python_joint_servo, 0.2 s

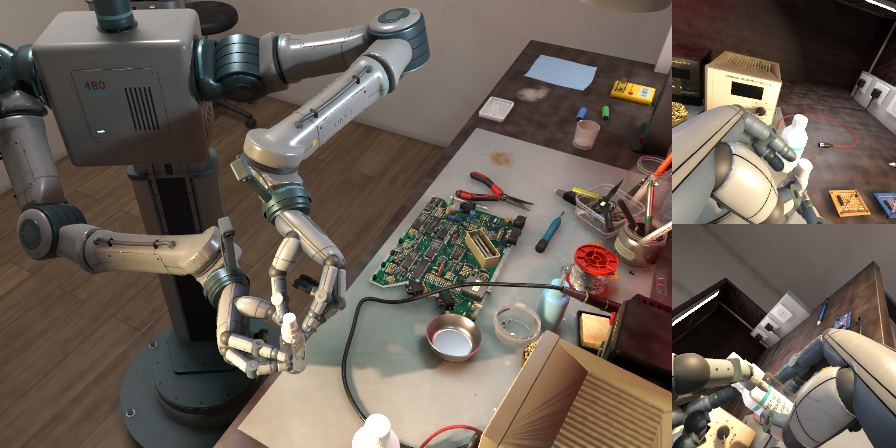R joints 41 -10 119 77 -54 52 -37, 601 281 105, 48 88 -2, 88 -48 -1, 24, tips 18 28 122, 24 67 123, 6 66 122, -8 28 64, -17 30 56. L joints 150 72 30 127 18 72 -50, 594 292 156, 72 -33 -60, -44 -90 -3, 20, tips 15 -33 120, 24 -68 123, 6 -68 122, -8 -31 75, -18 -31 67. Torso joints 733. Camera 1054 307 694, -76 6 -65, 7 100 0
right.servo_j([0.721, -0.177, 2.070, 1.344, -0.935, 0.901, -0.645])
right.gripper.move(0.024)
right.move_thumb(0.018, 0.028, 0.122)
right.move_index(0.024, 0.067, 0.123)
right.move_middle(0.006, 0.066, 0.122)
right.move_ring(-0.008, 0.028, 0.064)
right.move_little(-0.017, 0.030, 0.056)
left.servo_j([2.613, 1.265, 0.530, 2.211, 0.312, 1.261, -0.869])
left.gripper.move(0.020)
left.move_thumb(0.015, -0.033, 0.120)
left.move_index(0.024, -0.068, 0.123)
left.move_middle(0.006, -0.068, 0.122)
left.move_ring(-0.008, -0.031, 0.075)
left.move_little(-0.018, -0.031, 0.067)
torso.move(0.733)

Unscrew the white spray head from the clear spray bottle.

right.servo_j([0.722, -0.178, 2.067, 1.343, -0.937, 0.899, -0.645])
right.gripper.move(0.009)
right.move_thumb(0.017, 0.062, 0.106)
right.move_index(0.021, 0.044, 0.117)
right.move_middle(0.006, 0.055, 0.118)
right.move_ring(-0.009, 0.028, 0.063)
right.move_little(-0.016, 0.031, 0.057)
left.servo_j([2.619, 1.275, 0.524, 2.218, 0.309, 1.264, -0.878])
left.gripper.move(0.041)
left.move_thumb(0.015, -0.017, 0.122)
left.move_index(0.024, -0.073, 0.123)
left.move_middle(0.006, -0.072, 0.123)
left.move_ring(-0.009, -0.031, 0.077)
left.move_little(-0.018, -0.032, 0.070)
